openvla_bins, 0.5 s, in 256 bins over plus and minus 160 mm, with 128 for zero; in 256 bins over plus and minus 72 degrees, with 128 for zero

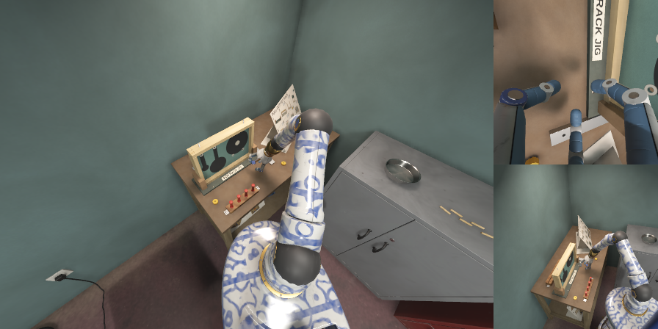R 57 -5 985, -37 38 84, -13 -92 36, 49, tips 0 -32 147, 28 16 147, -28 17 147. Base. Camera 834, 0 -63 -78

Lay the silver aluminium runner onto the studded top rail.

195 89 161 133 137 176 88 128 128 128 128 128 128 128 128 128 128 128 128
